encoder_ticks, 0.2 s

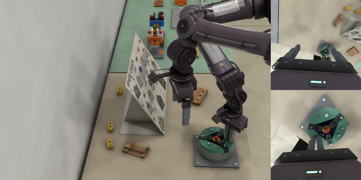R joints 80 13 -116 114 -67 -20 -23, 279 -23 93, 0 0 -100, 53 -85 0, 8. L joints 123 19 -116 92 -75 31 159, 505 82 367, 0 0 -100, 0 -100 0, 110. Torso joints 891. Base. Camera 757 979 1161, -10 -79 -61, -98 16 -5
2962,2199,726,3349,1281,1819,1790,8,3453,2266,730,3091,1190,2399,3860,110,891,0,0,2048

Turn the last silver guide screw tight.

2922,2218,766,3340,1244,1797,2065,0,3453,2265,729,3089,1190,2400,3859,110,891,0,0,2048
